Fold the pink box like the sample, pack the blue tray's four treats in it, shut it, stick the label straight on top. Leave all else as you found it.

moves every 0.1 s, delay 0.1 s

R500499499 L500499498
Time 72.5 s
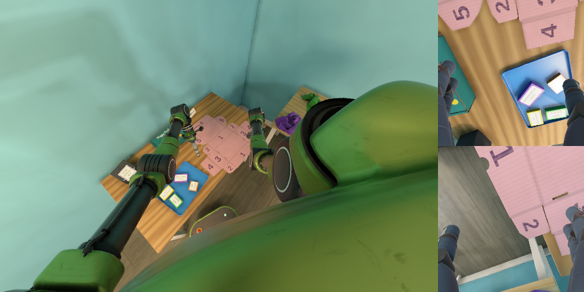C561 R563722382500600500452500588126t500425646i512574647m488574647e546644314 L460695361500600500548500412126t500575645i512426647m488426647e448617293 E471561

hold
hold
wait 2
L499498497
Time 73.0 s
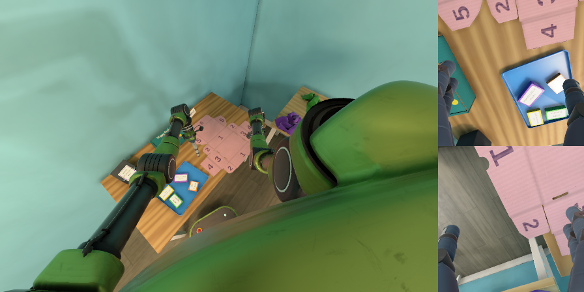C561 R563722382500600500452500588126t500425646i512574647m488574647e546644314 L460695362500600500548500412126t500575645i512426647m488426647e448616293 E471561

hold
hold
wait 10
R497498500501501500500t500501500i500499500m500499500 L498499499501499500500t500499500i500501500m500501500
R488494513506504501500t500502501 L489496505503495499500t500498501i500502501m500502501
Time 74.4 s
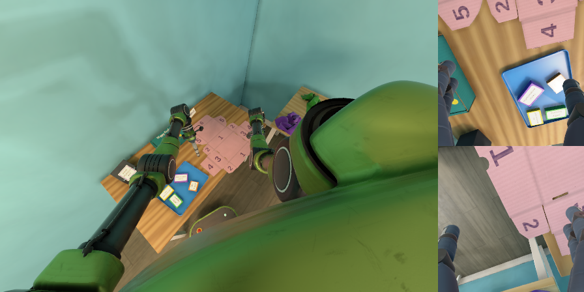C561 R563722382500600500452500588126t500425646i512574647m488574647e546644314 L460695361500600500548500412126t500575645i512426647m488426647e448617293 E471561

R477490526512507501500t500508503i500494502m500494502 L479494511505490499500t500492503i500506502m500506502
R468487535516510502500t500504500i500497500m500497500 L470493513507486498500t500496500i500503500m500503500
R463487536517512503500t500507502i500494502m500494502 L466494512507483498500t500493502i500506502m500506502
R461487534517514505500t500498498i500500499m500500499 L464496510507483498500t500501498i500500499m500500499
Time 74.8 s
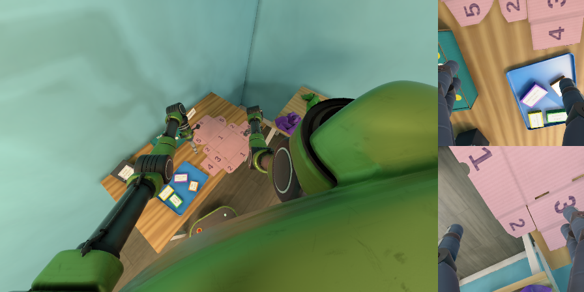C561 R557720389499600509457491590122t500431647i512570648m488570648e544644315 L455694365501600504555503417122t500570647i512430648m488430648e445617293 E471561

R460487530516515505500t500501498i500498499m500498499 L464497508506482498500t500499499i500502499m500502499
R459487527515515506500t500500498 L464498506506483497500
R458487524514515507500t500506499i500494499m500494499 L464499503506483497500t500497499i500506499m500506499
R458487520512515508500t500504500i500496500m500496500 L464500501505483497500t500497499i500503499m500503499
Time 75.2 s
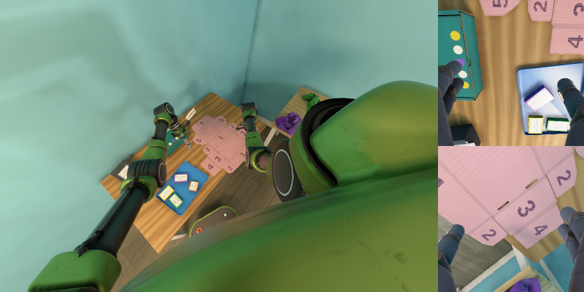C561 R544716401498596529474472592117t500432646i512567647m488567647e541644315 L443693369502599512572507431118t500568646i512433647m488433647e437622289 E471561

R457487517511516509500t500505500i500496500m500496500 L464499499505482497500t500493500i500504500m500504500
R457487514510516510500t500505500i500496500m500496500 L464500497505482497500t500495500i500504500m500504500
R457487511508516510500 L464500495505482497500t500495500i500505500m500505500
R456487508507516510500t500504500i500496500m500496500 L465501493505483497500t500496500i500505500m500505500
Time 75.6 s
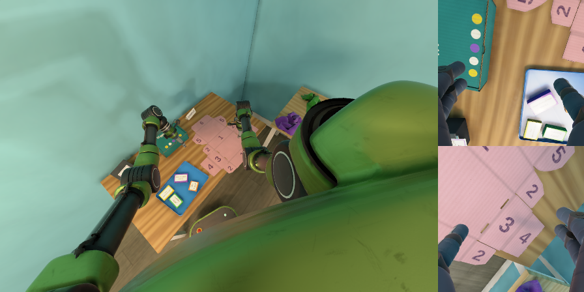C561 R530712407495591541494459591105t500439646i512561647m488561647e538644314 L431693369503598517584507447106t500562646i512439647m488439647e431626283 E471561

R456488505506516511500t500504500i500496500m500496500 L465500492504483497500t500496500i500505500m500505500
R456488503505517512500t500505500i500496500m500496500 L466501491504483497500t500496500i500505500m500505500
R457488500503517512500t500505500i500492500m500492500 L466501489504483496500t500496500i500505500m500505500
R456488497501517513500t500505500i500496500m500496500 L467501487504483496500t500495500i500505500m500505500
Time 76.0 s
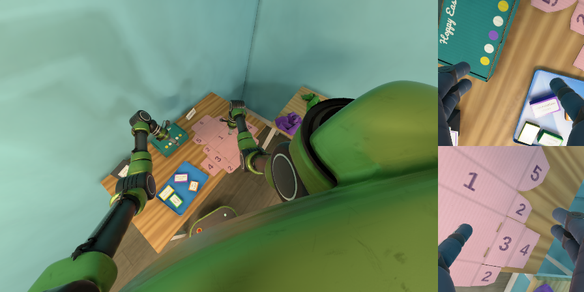C561 R516709410493588548515454587095t500444646i512556647m488556647e535645313 L420694367502598522593506464095t500557646i512445647m488445647e427631278 E471561

R456488494500516513500t500505500i500496500m500496500 L468501486504483496500t500495500i500505500m500505500
R456489492499516513500t500505500i500496500m500496500 L468501485503483496500t500495500i500505500m500505500
R456489489498516513500t500505500i500491500m500491500 L469501483503483496500t500495500i500505500m500505500
R457489487496516513500t500505500i500495500m500495500 L470500482504483495500t500495500i500505500m500505500
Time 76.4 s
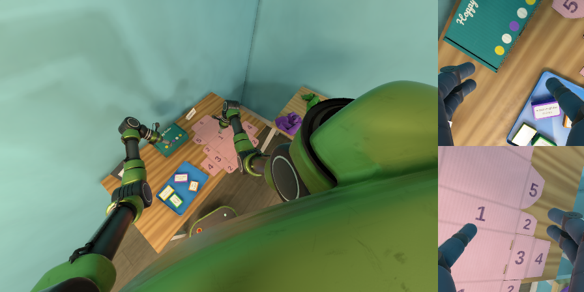C561 R502705409490586549537457582084t500450646i512551647m488551647e533646311 L410694364502596526598503482084t500551646i512450647m488450647e423635271 E471561

R457489484494516514500t500505500i500495500m500495500 L471500481504483495500t500495500i500505500m500505500
R457489482493515514500t500505498i500495497m500495497 L472499480504483495500t500495499i500505498m500505498
R457489479492515514500t500505496 L473499479503484495500t500495497i500505496m500505496
R457489477491515514500t500505493i500494493m500494493 L475499478503484495500t500495495i500506493m500506493
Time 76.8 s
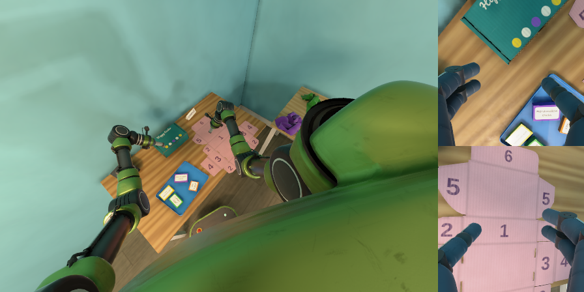C561 R489702404486588546557469576070t500456645i512543645m488543645e531646308 L401695358502595530600498501072t500545645i512456646m488456646e422640263 E471561

R458489475489514514500t500504493i500495493m500495493 L476498478503484495500t500495493i500505493m500505493
R458488473488513514500t500504493i500496493m500496493 L476498477503484494500t500495493i500505493m500505493
R459488471487513514500t500505493i500496493m500496493 L477497476503484494500t500495493i500504493m500504493
R459487469485513514500t500505493i500496493m500496493 L478497476503484494500t500495493i500504493m500504493
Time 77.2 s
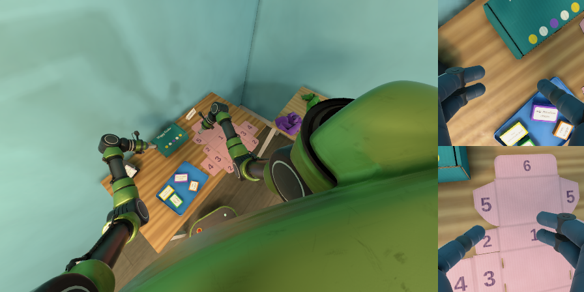C561 R475699397479590538572487569058t500462636i512537637m488537637e529647305 L393694352502594534598491518058t500539638i512464637m488464637e421643255 E471561

R459486467484512513500t500505494i500495494m500495494 L480496475504484494500t500495493i500504494m500504494
R460485465483511513500t500505496i500495496m500495496 L481495475504484494500t500496495i500505497m500505497
R462485465483510512500t500503499i500498499m500498499 L482495476504485494500t500496497
R473489473487507509500t500508497i500495498m500495498 L488496482503489496500t500496499i500503499m500503499
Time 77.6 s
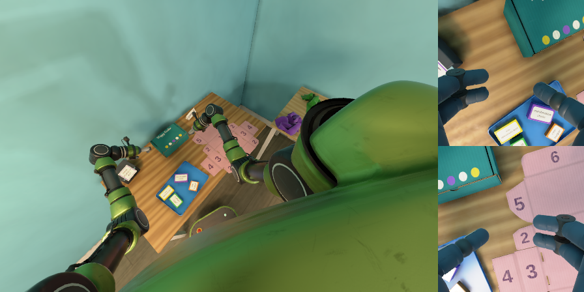C561 R462695386471592526580509559046t500468630i512531631m488531631e528648303 L387693344502593538593484534047t500533630i512469631m488469631e422647248 E471561

R485493484t500502499i500498499m500498499 Lt500498500i500501500m500501500
Rt500501500i500499500m500499500 L498499495500497499500
Rt500498501
R501499499500500501500
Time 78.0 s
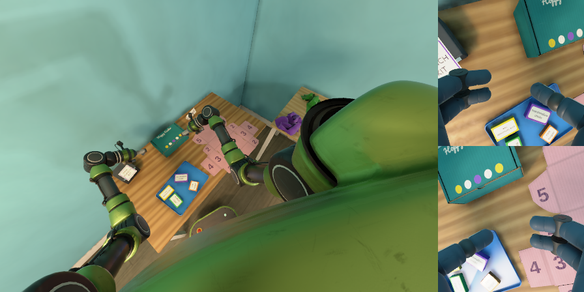C561 R456693381466592519582519554040t500471629i512528630m488528630e527649302 L384692341502592540589480541043t500530630i512471631m488471631e423648246 E471561

hold
R501499499
hold
hold
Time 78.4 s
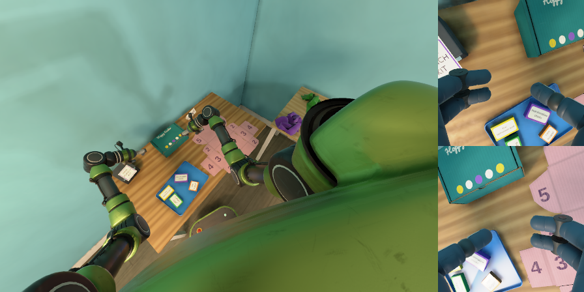C561 R456693381466592519582520553041t500470629i512529630m488529630e528649302 L384693341502592539589480541043t500530630i512470631m488470631e422648245 E471561

L501499499
R501499499 L501498499
hold
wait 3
B500496501
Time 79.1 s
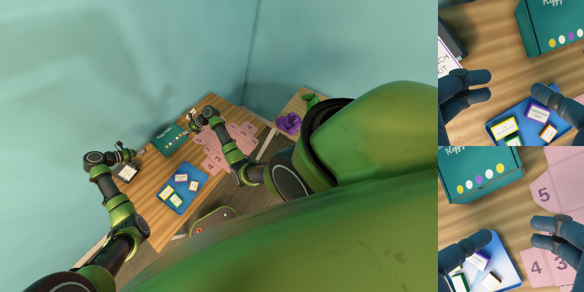C561 R456692381466592519582520554041t500470629i512529630m488529630e528649302 L384692341502592539589480541043t500530630i512470631m488470631e423648245 E471561

B499490503
B498483506
B498476508
B497469510
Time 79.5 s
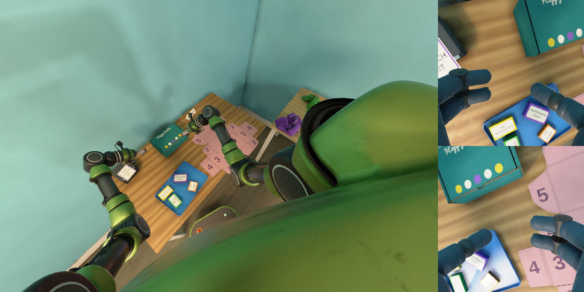C561 R457692381466592519582519554041t500470629i512529630m488529630e530649303 L385692341503592539589480541043t500530630i512470631m488470631e425648246 E471561

B497463511
B496457513
R501499500 B496451515
L501500498 B496446517
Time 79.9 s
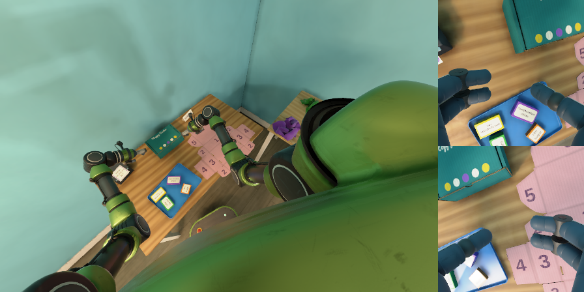C561 R456693380466592519582520553041t500470629i512529630m488529630e530649302 L384692341502592539589480541043t500530630i512470631m488470631e426648245 E471561

B496443518
B495439520
B495436521
B495434521
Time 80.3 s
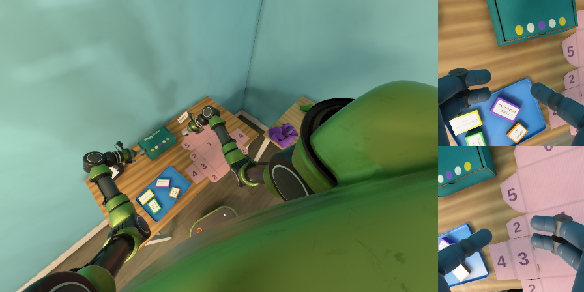C561 R456692381466592519582519554041t500470629i512529630m488529630e528649302 L384692341502592539589480541043t500530630i512470631m488470631e423648246 E471561

B495432521
B495431522
B495431522
B495431522
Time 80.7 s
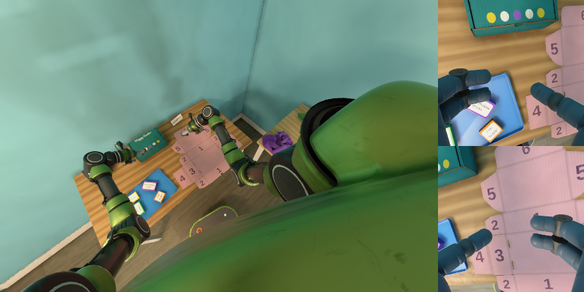C561 R456692381466592519582520554041t500470629i512529630m488529630e530649303 L384692341502592539589480541043t500530630i512470631m488470631e426648246 E471561

B495433521
B495435521
B495438520
B495441519
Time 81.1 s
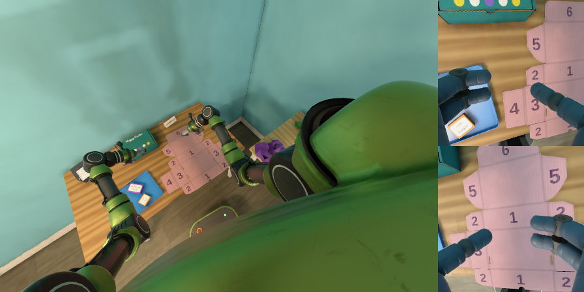C561 R456692381466592519582520554041t500470629i512529630m488529630e529649303 L384692341502592539589480541043t500530630i512470631m488470631e425648246 E471561

B495445517
B496450516
B497455514
B497461512
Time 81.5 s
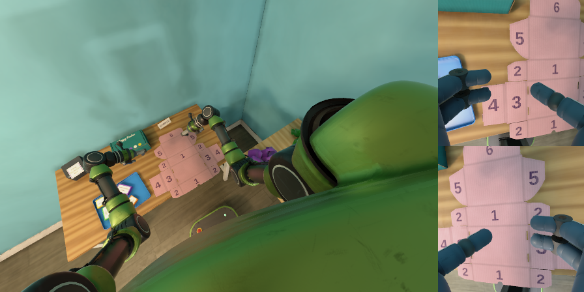C561 R456692381465592519582520554041t500470629i512529630m488529630e527649302 L384692341502592539589481541043t500530630i512470631m488470631e422648245 E471561

B497467510
B498474509
B498480507
B498487504
